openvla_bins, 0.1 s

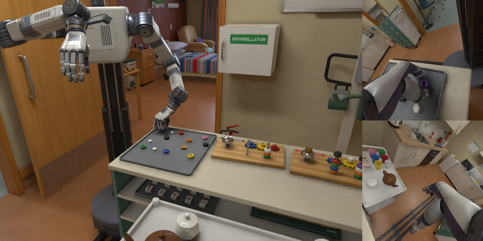R -328 -156 883, 2 92 39, 12 38 -92, 96, tips 15 -12 123, 21 106 124, 4 106 125, -13 107 122, -28 104 102. L -107 52 1486, 2 92 39, 93 -16 34, 22, tips 15 -29 124, 24 -67 125, 6 -65 125, -10 -40 65, -21 -39 58. Base. Camera 640, -2 -92 -39

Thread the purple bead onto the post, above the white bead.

128 128 128 128 128 128 255 128 128 128 128 128 128 128 128 128 128 128 128 128 128 128 130 118 123 128 128 128 17 128 128 128 128 130 128 128 130 128 128 128 127 128 128 128 128 128 128
